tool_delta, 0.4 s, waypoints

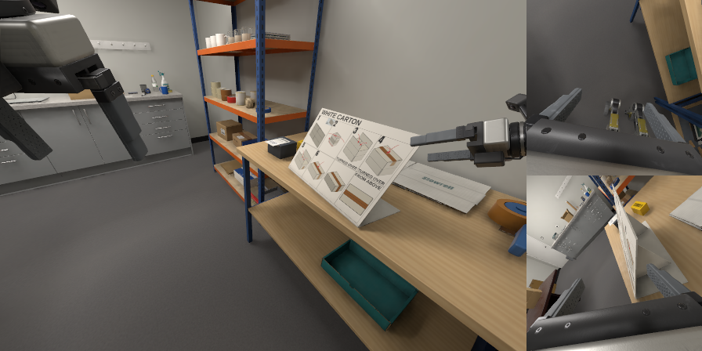R 383 172 417, -58 44 69, 80 48 36, 110. L -211 85 213, -1 97 25, 100 1 0, 110. Base. Camera 425, 0 50 86, 100 0 0

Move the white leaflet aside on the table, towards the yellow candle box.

R492500522503498498443 B500500500
